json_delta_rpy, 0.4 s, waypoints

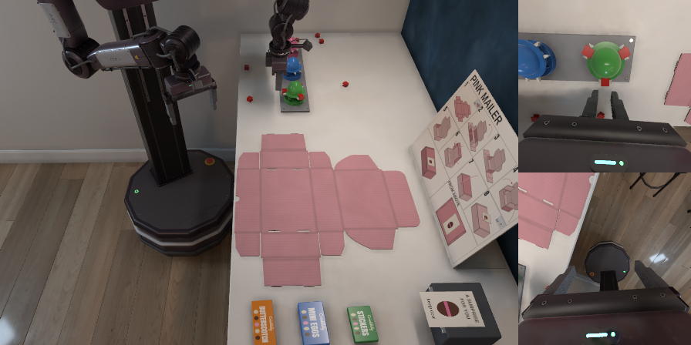R 376 2 985, 0 0 -100, 0 -100 0, 110. L 263 352 876, 0 0 -100, 84 -55 0, 23. Base. Camera 1199 -263 1698, -57 33 -75, 50 86 -1

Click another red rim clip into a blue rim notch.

{"right": {"position": {"x": -0.3, "y": -0.6, "z": 0.1}, "rotation": {"roll": 0.1, "pitch": 0.0, "yaw": 0.0}}, "left": {"position": {"x": -52.2, "y": -68.4, "z": 2.6}, "rotation": {"roll": 0.0, "pitch": 0.0, "yaw": -28.2}, "grip": 0.31}, "base": {"forward": 0.0, "left": 0.1, "turn_left": 0.0}}
